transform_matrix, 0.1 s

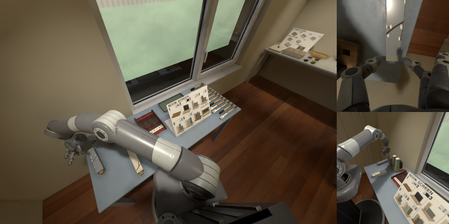R 451 623 79, -1 -1 -100, -46 89 -1, 60, tips 0 -43 176, 30 119 162, 0 40 178, -30 124 157. Base. Camera 14 138 873, 61 -16 -78, -25 -97 0
matrix: -0.888 -0.459 -0.005 0.451 -0.459 0.888 -0.009 0.623 0.009 -0.005 -1.000 0.079; gripper: 0.060; thumb: 0.000 -0.043 0.176; index: 0.030 0.119 0.162; middle: 0.000 0.040 0.178; ring: -0.030 0.124 0.157
base: 0.000 0.000 0.000

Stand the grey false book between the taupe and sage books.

matrix: -0.888 -0.459 -0.002 0.453 -0.459 0.888 -0.005 0.625 0.004 -0.003 -1.000 0.051; gripper: 0.054; thumb: 0.000 -0.041 0.176; index: 0.030 0.125 0.157; middle: 0.000 0.038 0.178
